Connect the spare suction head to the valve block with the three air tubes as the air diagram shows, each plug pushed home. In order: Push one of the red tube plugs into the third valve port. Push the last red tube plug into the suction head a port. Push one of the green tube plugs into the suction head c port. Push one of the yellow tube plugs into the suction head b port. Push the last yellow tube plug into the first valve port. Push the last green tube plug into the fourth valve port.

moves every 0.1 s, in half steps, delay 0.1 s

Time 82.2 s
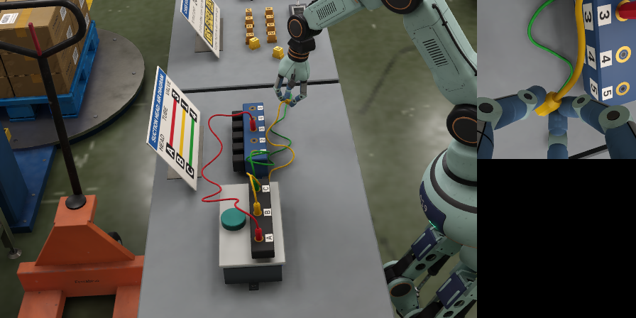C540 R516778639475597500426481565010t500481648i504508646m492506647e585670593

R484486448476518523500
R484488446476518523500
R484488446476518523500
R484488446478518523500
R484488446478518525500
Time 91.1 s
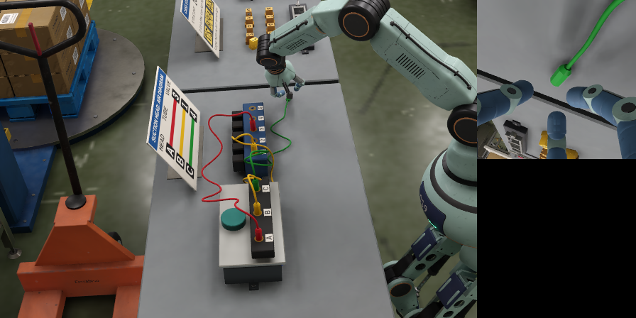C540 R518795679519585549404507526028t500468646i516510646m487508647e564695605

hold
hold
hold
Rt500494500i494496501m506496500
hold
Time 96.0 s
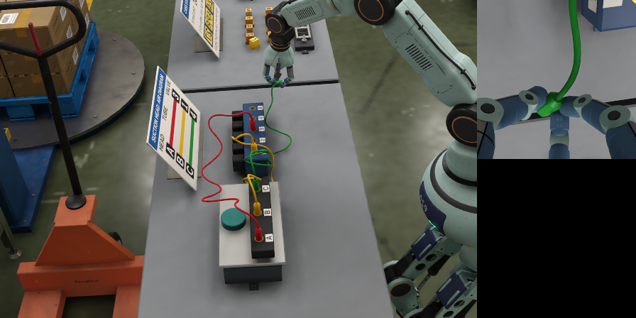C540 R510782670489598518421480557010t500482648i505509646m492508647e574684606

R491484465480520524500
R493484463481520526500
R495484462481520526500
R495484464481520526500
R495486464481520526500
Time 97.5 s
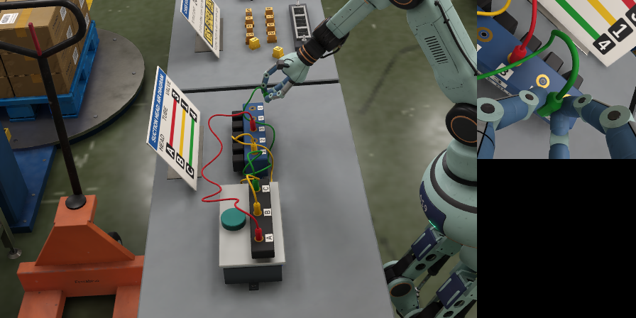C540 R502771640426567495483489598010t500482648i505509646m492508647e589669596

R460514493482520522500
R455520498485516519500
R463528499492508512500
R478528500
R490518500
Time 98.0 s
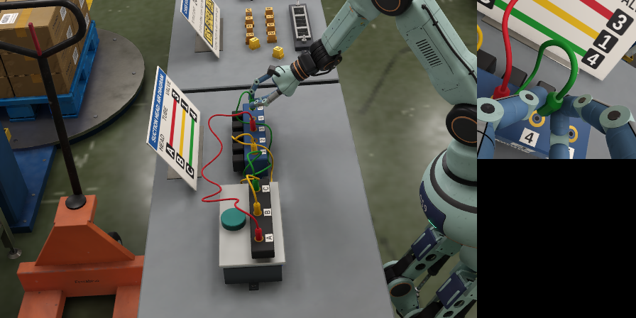C540 R491776638416554497496500600010t500482648i505509646m492508647e582675600

hold
hold
R503508504
R504518509
R504522509
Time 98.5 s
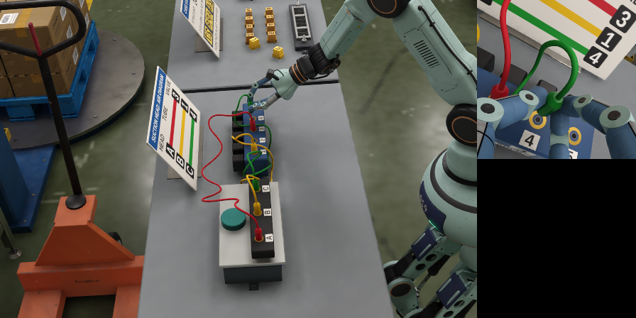C540 R491779639416554497496500600010t500482648i505509646m492508647e580677601

R503522506500500502500
R503518504
R502516502
R500514500
R500514498
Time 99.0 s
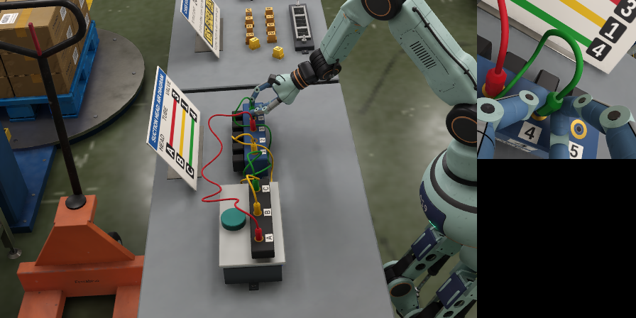C540 R492784640415553497497499600010t500482648i505509646m492508647e578680604

hold
hold
hold
hold
R498510502
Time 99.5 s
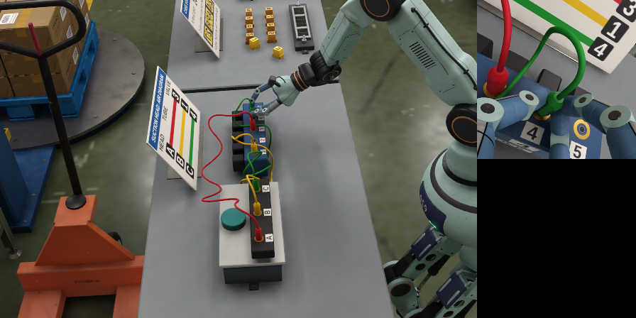C540 R492785640415553497496499600010t500482648i505509646m493508647e577681605

R499516504
R501520506
R501520506
R499516506
R499514506
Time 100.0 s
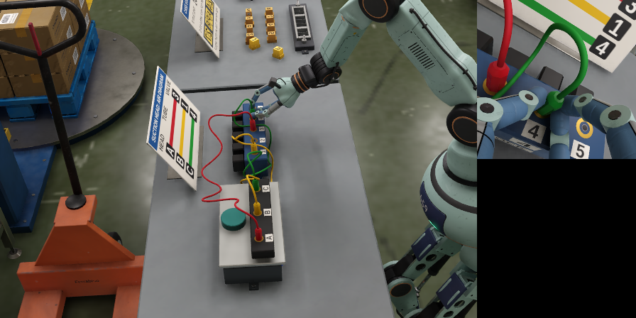C540 R492786640415552497496500600010t500482648i505509646m493508647e576682606

hold
hold
R498506502
R498500500
R498498500
R498496500
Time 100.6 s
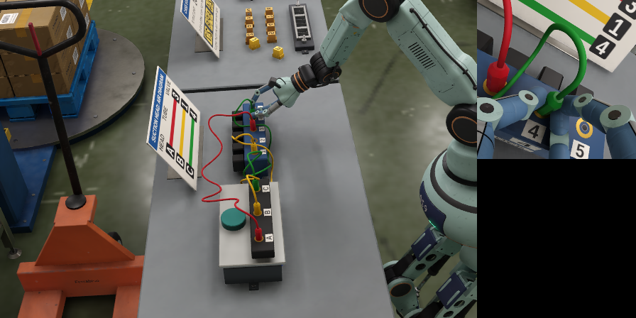C540 R492786640415553497496500600010t500482648i505509646m493508647e576682605

hold
hold
hold
Rt500492498i506503500m495503500
Rt500493498m494504500
Rt500493498i506503500
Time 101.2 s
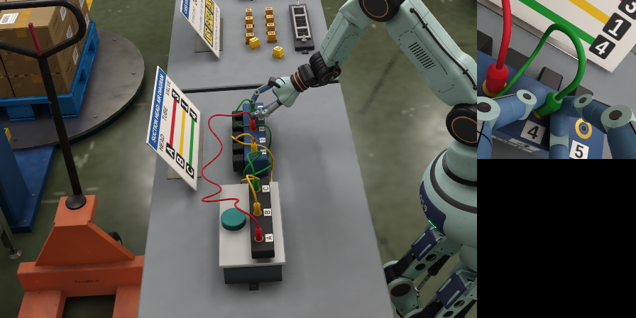C540 R492786640415553497496499600014t500479647i506510646m490509647e577681605

Rt500489499i506503499m497501500
Rt500490500i507501500m500498500
Rt500494501i505499501m500497500
Rt500499501i503498501
Rt500501501
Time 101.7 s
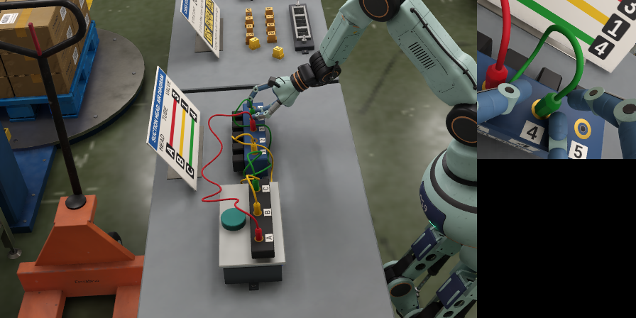C540 R492785640415553497496499600030t500466647i516511646m487509647e577681605

Ri501499500m500499500
Rt500501500
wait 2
R513490502
R527476503500500498500
R545460503499500494500
R560446503500500488500
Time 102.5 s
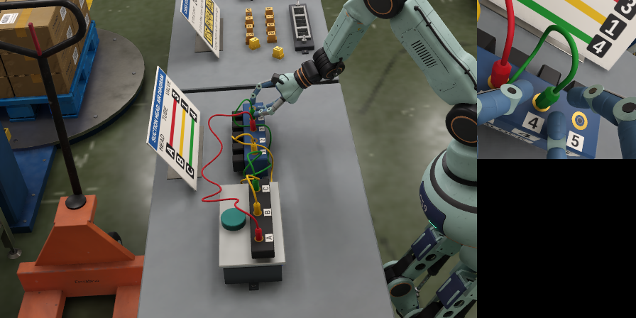C540 R496782641416554497497500600029t500468647i516510646m487508647e579679604

R567436501500500478500
R573430500500500469500
R577430497502500467500
R576432493502500467500
R561432486502500467500
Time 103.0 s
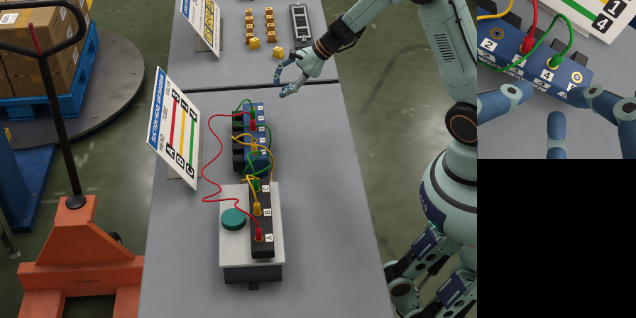C540 R516765640430572498497500600029t500468647i517510646m487508647e596664591

R541434480500500469500
R519448480502500477500
R501464482501500484500
R494482489
hold
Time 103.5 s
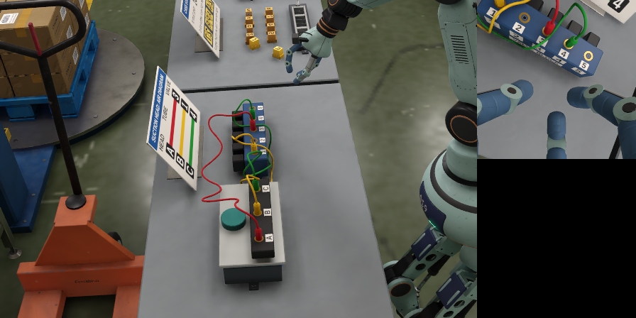C540 R523751635447585499497499600029t500468647i517510646m487508647e607658579

R500500500
hold
hold
hold
hold
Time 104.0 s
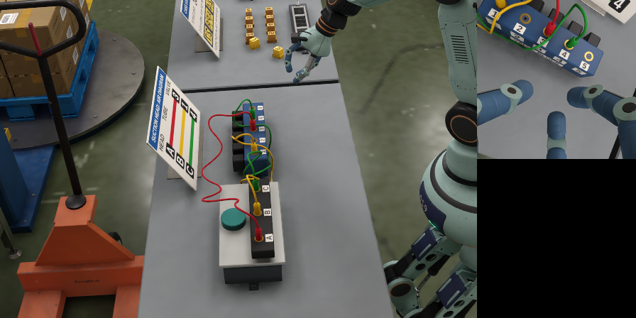C540 R523751635447585499497500600029t500468647i517510646m487508647e607658578

hold
hold
hold
hold
hold
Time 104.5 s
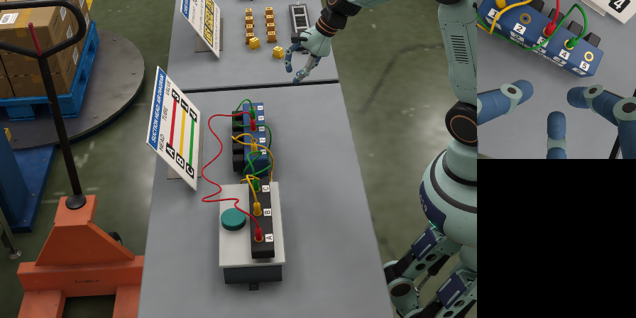C540 R523751635447585499497500600029t500468647i517510646m487508647e607658578

done
